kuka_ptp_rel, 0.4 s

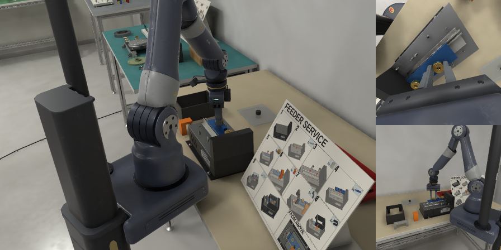R joints -15 28 111 0 40 -116, 392 91 973, 0 0 -100, 75 66 0, 27. Torso joints 582. Base. Camera -449 -792 1629, 54 69 -48, 75 -66 -10

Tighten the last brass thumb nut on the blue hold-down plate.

PTP_REL {A1 -0.06, A2 0.01, A3 -0.01, A4 -0.17, A5 -0.08, A6 34.94}
GRIP(0.0)
